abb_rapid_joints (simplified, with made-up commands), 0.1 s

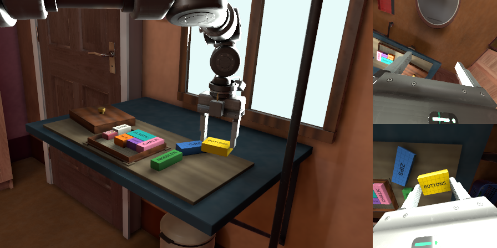R joints 97 53 -117 69 -71 11 -73, 552 -536 83, 1 0 -100, 0 -100 0, 71. L joints 129 7 -85 128 -71 35 -141, 315 34 338, 0 0 -100, 0 100 0, 110. Torso joints 688. Camera -203 -779 407, 86 38 -34, 42 -90 5
T_ROB_R: MoveAbsJ [97.5,52.6,-117.1,69.2,-71.3,11.5,-72.5], v10, fine, tool0;
T_ROB_R: g_MoveTo 70.5;
T_ROB_L: MoveAbsJ [128.6,7.1,-84.7,128.1,-71.0,35.4,-141.0], v10, fine, tool0;
T_ROB_L: g_MoveTo 110.0;
Set_torso [688.0];

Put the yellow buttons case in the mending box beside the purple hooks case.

T_ROB_R: MoveAbsJ [98.7,54.1,-114.2,82.5,-73.4,7.1,-58.6], v600, fine, tool0;
T_ROB_R: g_MoveTo 67.9;
T_ROB_L: MoveAbsJ [128.8,7.2,-84.6,127.9,-71.1,35.7,-141.2], v10, fine, tool0;
Set_torso [685.7];
